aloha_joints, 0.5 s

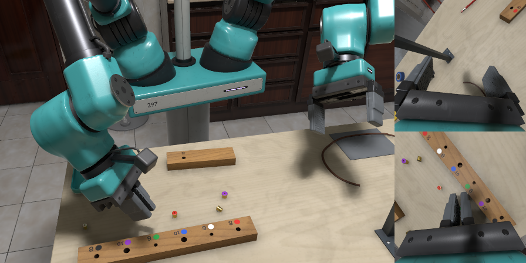R joints 7 38 94 19 31 102, 674 -300 61, 33 44 -84, 80 -60 0, 7. L joints -6 35 103 137 3 -29, 688 76 159, 69 -34 -64, -71 -45 -54, 94. Camera 1087 -343 514, -77 27 -58, 34 94 -1
[-0.099, 0.608, 1.792, 2.383, 0.046, -0.498, 1.00, 0.128, 0.661, 1.646, 0.326, 0.540, 1.775, 0.07]

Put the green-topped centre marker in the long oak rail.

[-0.099, 0.608, 1.792, 2.383, 0.047, -0.498, 1.00, 0.137, 0.696, 1.568, 0.297, 0.549, 1.836, 0.05]
